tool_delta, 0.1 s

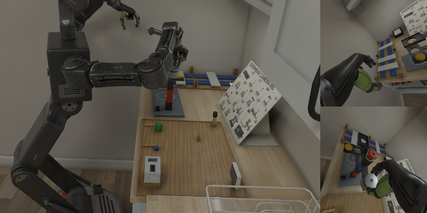R 92 502 1383, -2 100 1, 45 0 89, 43, tips 15 16 124, 24 74 125, 6 74 125, -10 42 56, -22 42 51. L -146 420 1789, 16 99 7, -92 17 -35, 60, tips 15 -10 124, 24 -84 126, 6 -85 126, -10 -40 66, -21 -39 59. Base. Camera 1667, 3 46 89, 100 -5 0

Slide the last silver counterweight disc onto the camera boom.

R500500505500500500486t501516497i499492499m500493498r500500500l501499500 L500500500500500500499t500500500i500500500m500499500r500500500l500500499 B500500500
